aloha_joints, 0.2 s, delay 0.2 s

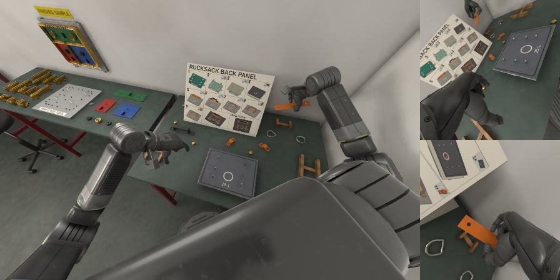R joints -3 57 23 102 36 -82 14, 382 -599 1003, -11 -20 -97, 92 -40 -2, 17, tips 17 24 107, 18 68 108, 6 44 67, -10 41 59, -22 41 54. L joints 34 18 -44 113 52 -85 -15, 365 -16 956, 0 0 -100, -26 97 0, 55, tips 15 1 125, 15 -94 126, 6 -44 74, -10 -40 66, -21 -39 59. Torso joints 383. Base. Head -23 55. Camera 57 -31 1464, 53 -22 -82, -39 -92 0
[0.591, 0.313, -0.764, 1.967, 0.907, -1.484, -0.260, 0.57, 0.015, 0.001, 0.125, 0.015, -0.094, 0.126, 0.006, -0.044, 0.074, -0.010, -0.040, 0.066, -0.021, -0.039, 0.059, -0.050, 0.996, 0.403, 1.784, 0.634, -1.437, 0.244, 0.18, 0.017, 0.024, 0.107, 0.018, 0.068, 0.108, 0.006, 0.044, 0.067, -0.010, 0.041, 0.059, -0.022, 0.041, 0.054, 0.383, 0.000, 0.000, 0.000, -0.399, 0.959]

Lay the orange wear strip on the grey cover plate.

[0.591, 0.312, -0.764, 1.967, 0.907, -1.484, -0.260, 0.57, 0.016, 0.001, 0.124, 0.015, -0.094, 0.126, 0.006, -0.044, 0.074, -0.010, -0.040, 0.065, -0.021, -0.039, 0.059, -0.022, 1.085, 0.387, 1.979, 0.889, -1.473, -0.007, 0.02, 0.017, 0.027, 0.105, 0.018, 0.063, 0.106, 0.006, 0.045, 0.065, -0.010, 0.042, 0.059, -0.021, 0.041, 0.054, 0.383, 0.000, 0.000, 0.000, -0.398, 0.959]
